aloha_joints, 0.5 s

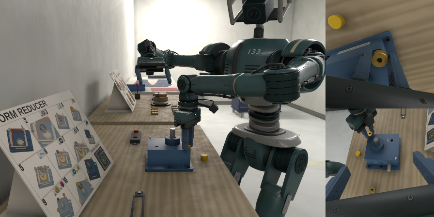R joints 86 84 -73 123 -53 61 -39, 381 -207 280, 20 74 -65, 96 -27 0, 110. L joints 83 23 -93 105 -97 86 -160, 399 39 85, -1 0 -100, 89 47 0, 27. Torso joints 435. Base. Camera 958 761 392, -52 -83 -20, -85 53 1
[1.457, 0.406, -1.624, 1.833, -1.692, 1.504, -2.794, 0.24, 1.502, 1.462, -1.269, 2.154, -0.930, 1.057, -0.685, 1.00, 0.435, 0.000, 0.000, 0.000]

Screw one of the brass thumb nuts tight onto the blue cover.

[1.456, 0.404, -1.623, 1.828, -1.692, 1.505, -2.792, 0.34, 1.502, 1.462, -1.269, 2.154, -0.930, 1.057, -0.684, 1.00, 0.435, 0.000, 0.000, 0.000]
